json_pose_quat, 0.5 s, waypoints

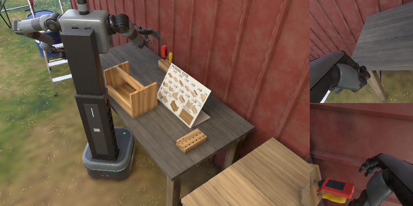R 559 -375 1032, -54 -68 -50, 73 -67 11, 70, tips 17 4 124, 28 90 125, 6 90 125, -16 90 121. L 414 419 875, -9 -23 -97, -94 34 1, 0, tips 37 -63 103, 25 -43 64, 6 -41 65, -13 -38 59. Base. Camera -1440 -613 2048, 75 9 -66, 11 -99 -1
{"right": {"position": [0.559, -0.375, 1.032], "rotation": [0.245, 0.803, 0.325, -0.436], "gripper": 0.070, "thumb": [0.017, 0.004, 0.124], "index": [0.028, 0.090, 0.125], "middle": [0.006, 0.090, 0.125], "ring": [-0.016, 0.090, 0.121]}, "left": {"position": [0.414, 0.419, 0.875], "rotation": [0.103, 0.572, -0.811, 0.069], "gripper": 0.000, "thumb": [0.037, -0.063, 0.103], "index": [0.025, -0.043, 0.064], "middle": [0.006, -0.041, 0.065], "ring": [-0.013, -0.038, 0.059]}, "base": [0.000, 0.000, 0.000]}

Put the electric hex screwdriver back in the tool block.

{"right": {"position": [0.559, -0.346, 1.071], "rotation": [0.244, 0.802, 0.324, -0.439], "thumb": [0.016, 0.004, 0.124], "index": [0.027, 0.090, 0.125], "middle": [0.006, 0.091, 0.125], "ring": [-0.017, 0.090, 0.121]}, "left": {"position": [0.413, 0.419, 0.875], "rotation": [0.103, 0.571, -0.812, 0.069], "gripper": 0.001, "thumb": [0.037, -0.065, 0.101], "index": [0.025, -0.042, 0.064], "middle": [0.006, -0.041, 0.064]}, "base": [0.000, 0.000, -0.001]}
